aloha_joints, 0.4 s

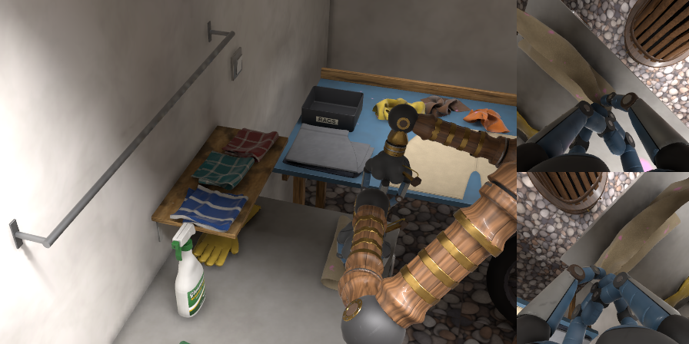R joints -41 -24 42 123 28 -97 5, 425 -278 1013, 11 21 -97, 99 4 12, 0, tips 0 -6 175, -25 0 112, 0 12 179, 17 0 145. L joints 46 50 -121 116 38 -71 81, 430 -22 1004, 8 -25 -96, -99 5 -9, 0, tips 0 7 177, -26 0 110, -3 -11 178, 17 0 141. Torso joints 666. Base. Camera 279 1205 2206, 27 -76 -59, -95 -32 -1
[0.805, 0.871, -2.120, 2.029, 0.656, -1.234, 1.417, 0.00, 0.000, 0.007, 0.177, -0.026, 0.000, 0.110, -0.003, -0.011, 0.178, 0.017, 0.000, 0.141, -0.711, -0.417, 0.737, 2.154, 0.485, -1.689, 0.079, 0.00, 0.000, -0.006, 0.175, -0.025, 0.000, 0.112, 0.000, 0.012, 0.179, 0.017, 0.000, 0.145, 0.666, 0.000, 0.000, 0.000]

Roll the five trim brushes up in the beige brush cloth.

[0.798, 0.879, -2.123, 2.028, 0.658, -1.227, 1.425, 0.00, 0.000, 0.002, 0.173, -0.026, 0.000, 0.113, 0.000, -0.001, 0.172, 0.024, 0.000, 0.130, -0.857, -0.477, 0.815, 2.150, 0.535, -1.642, 0.159, 0.00, 0.000, -0.004, 0.174, -0.026, 0.000, 0.114, 0.000, 0.003, 0.174, 0.025, 0.000, 0.134, 0.667, 0.000, 0.000, 0.000]
